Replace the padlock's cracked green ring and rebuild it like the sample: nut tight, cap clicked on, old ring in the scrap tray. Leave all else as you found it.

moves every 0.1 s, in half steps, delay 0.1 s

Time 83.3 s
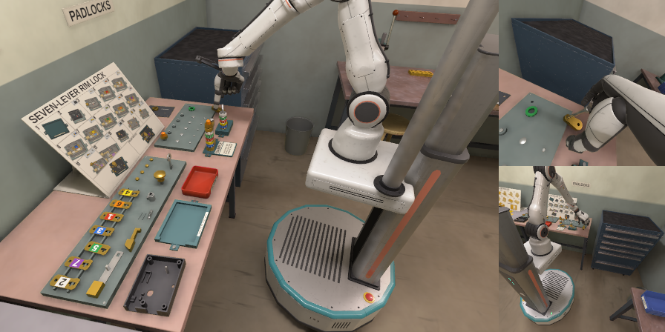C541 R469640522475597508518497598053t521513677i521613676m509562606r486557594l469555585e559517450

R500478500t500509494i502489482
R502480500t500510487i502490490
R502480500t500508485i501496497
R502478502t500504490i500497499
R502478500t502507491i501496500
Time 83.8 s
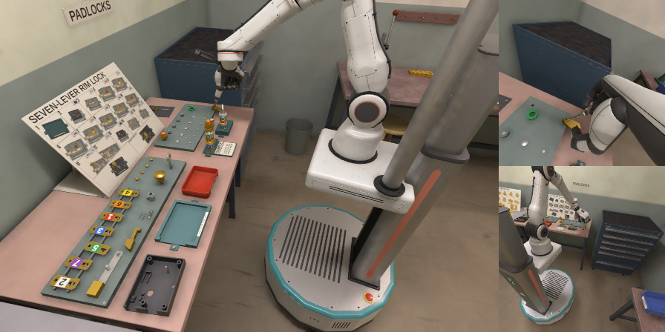C541 R469634522475597508518497598029t522529662i524597657m509562606r486557594l469555585e562516449

R504480499t502511494
R502480500t500501500i500498499m500500499
R502478500t500497499i500499500m499500500
R502476498500498500500t500499498m500500501
R503472491500492498500m500500501
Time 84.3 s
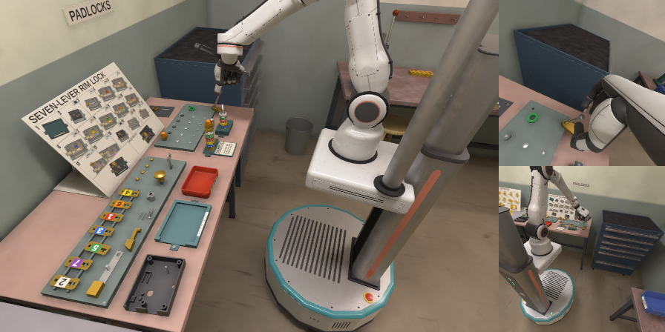C541 R469629522475597508518497598023t523533656i524593656m508562605r486557594l469555585e565514448

R503468483499488494500t501505499
R506466475499486492500t501504500i500498499m500500499
R507466466497484492500t501507499i501495498m500500496r500500497l501501497
R508470460497482492500t499500500i500500499m500501500r500499500l501500500
R509474458499482492500t500501500i499502500m500500502r500500501
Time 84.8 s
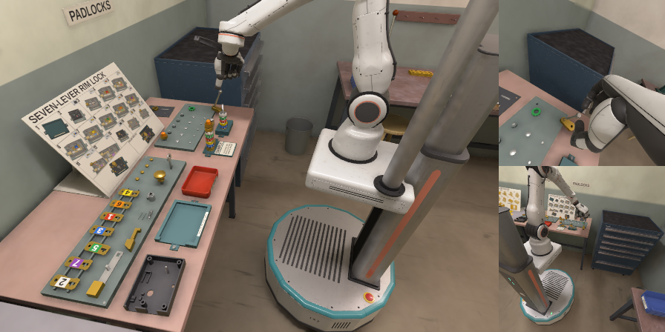C541 R470620516480598504505497600014t524540654i525590655m509562603r486557592l470556583e572512444

R509480454499482492500i499503501
R508486452497482492500
R510494452499482492500
R508496450499480492500
R510498450498480490500
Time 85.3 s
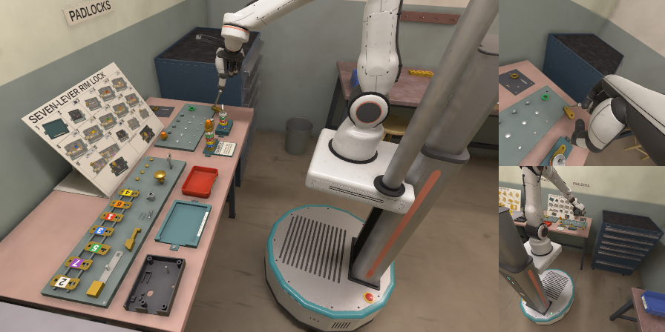C541 R473617503487599501488498599016t524540654i524593656m509562606r486557594l470555584e579510440

R508500450499482492500
R508502450499482492500
R508504450499482492500
R509510456499484492500
R508516462501484492500
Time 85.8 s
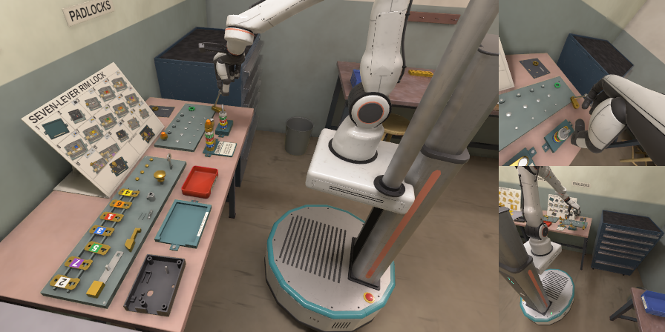C541 R475618489495600500471499596016t524540654i524593656m509562606r486557594l470555584e584509437

R504522475501486494500
R502522488499490496500
R501516496498494498500
R502510500
R502506502500498500500
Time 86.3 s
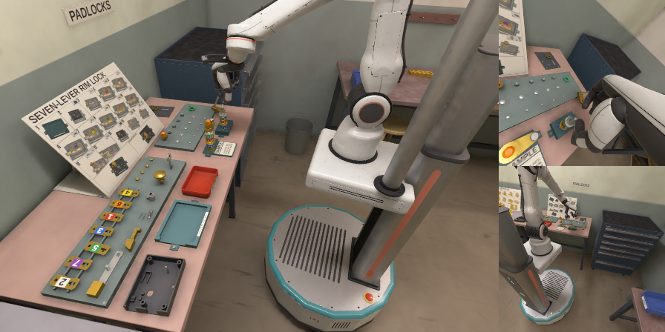C541 R476623484500600500461500592016t524540654i524593656m509562606r486557594l470555584e583509437

R502504502
hold
hold
hold
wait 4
R502512500
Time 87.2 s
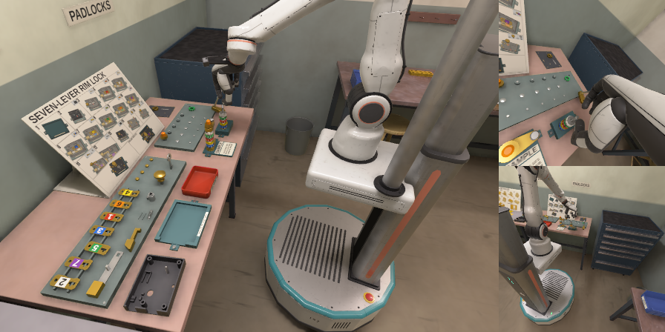C541 R476624484500600500461500592016t524540654i524593656m509562606r486557594l470555584e583509437

R502526500
R500538500
R500540500
R502538500
R502534500
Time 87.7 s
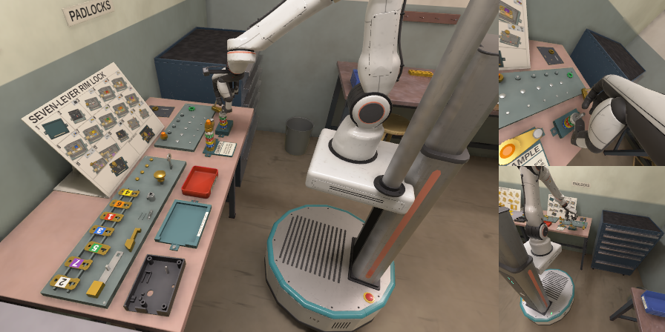C541 R476633484500600500461500592016t524540654i524593656m509562606r486557594l470555584e577510438

R502522500
R502510500
hold
hold
hold
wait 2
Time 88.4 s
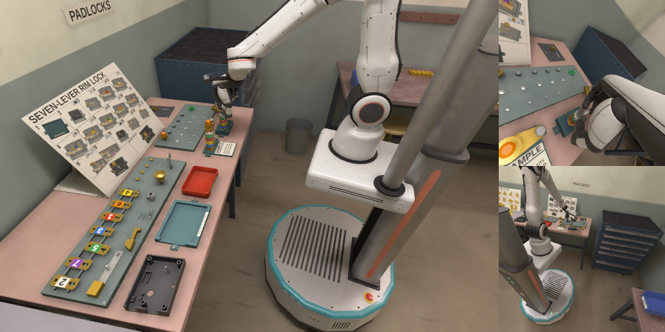C541 R476637484500600500461500592016t524541654i524593656m509562606r486557594l470555584e575510439

Rt500506500i500495500
Rt500512500i501489500
Ri501488500
Rt500499500i500500499m500500499r500500499l500500499
R502502502t501500497i500500497m500500495r500500496l500500497
Rt501500498r500500496l501500496
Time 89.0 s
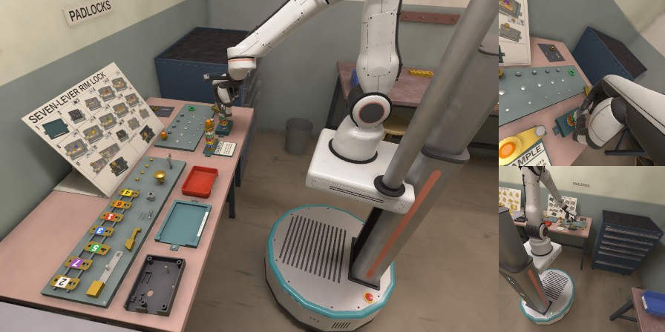C541 R476637484500600500461500592006t524546654i525587656m509561604r486557592l470555583e575510439

Rt501504499i501497499m500500495r500500496l501501496
Ri500497500m500500495r500500496l501501496
Rr500500496l501501496
Ri500497499m500500496r500501496l500501497
Rm500500496r500501496l500501497
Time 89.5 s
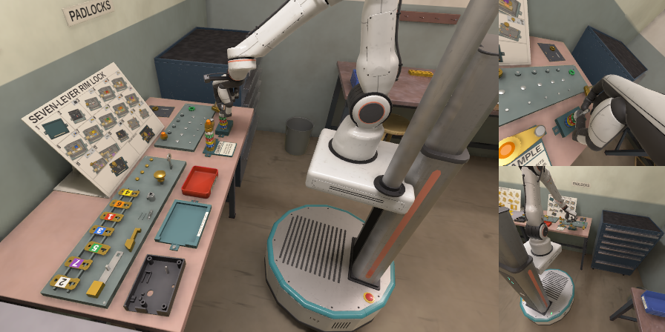C541 R476637484500600500461500592005t524547654i525586656m509562595r486558585l470557576e575510439

Rm500500496r499501496l500501497
Rm500501497r499501497l500501498
R500502500
R500504500m500502498r500502499l500501499
hold
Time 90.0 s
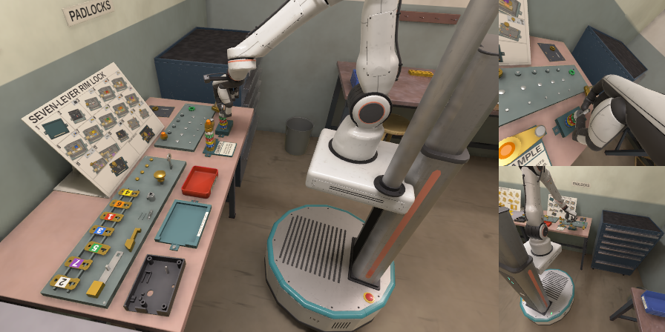C541 R476637484500600500461500592006t524548654i525586655m509563591r486559581l469558574e575510439

hold
R502488500
R502474500
R502464500
R502462502
